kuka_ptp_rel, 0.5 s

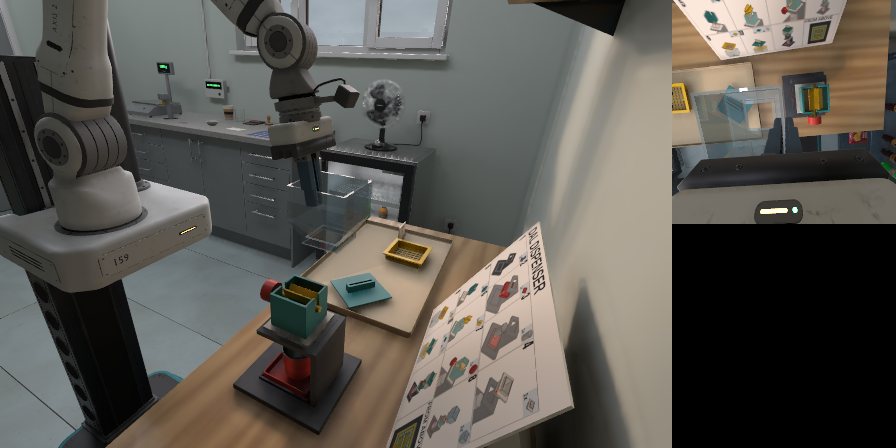R joints -12 12 118 -4 38 16, 523 92 1132, 21 0 -98, -1 -100 0, 4. Torso joints 608. Base. Camera 791 -349 1322, -42 81 -42, 88 47 4

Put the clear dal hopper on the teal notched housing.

PTP_REL {A1 14.82, A2 1.62, A3 -1.55, A4 4.97, A5 -0.50, A6 -19.00}
GRIP(0.4)
